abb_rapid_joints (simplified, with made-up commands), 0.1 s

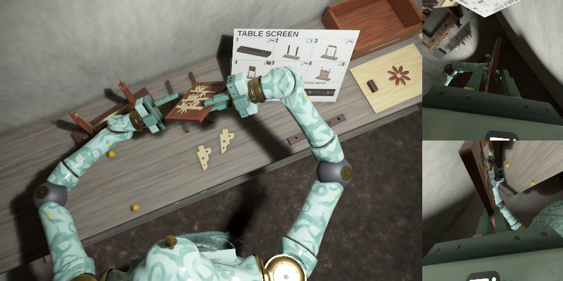R joints 91 42 -56 83 -75 89 51, 544 -110 368, -4 91 -41, -58 -35 -74, 10. L joints 81 31 -84 81 13 41 -7, 599 -14 276, 21 -94 27, 58 34 74, 40. Torso joints 288. Base. Camera 213 -83 1212, 26 -2 -96, -10 -99 0
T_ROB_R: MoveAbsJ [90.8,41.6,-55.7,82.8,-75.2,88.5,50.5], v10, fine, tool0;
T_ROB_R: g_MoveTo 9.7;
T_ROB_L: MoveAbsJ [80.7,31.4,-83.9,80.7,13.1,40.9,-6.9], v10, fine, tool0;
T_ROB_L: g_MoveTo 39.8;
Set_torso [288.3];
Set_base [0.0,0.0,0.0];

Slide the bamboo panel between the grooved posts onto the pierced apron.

T_ROB_R: MoveAbsJ [90.7,41.6,-55.5,82.9,-75.1,88.4,50.5], v10, fine, tool0;
T_ROB_R: g_MoveTo 0.1;
T_ROB_L: MoveAbsJ [81.5,27.9,-83.7,77.8,13.2,40.0,-6.3], v150, fine, tool0;
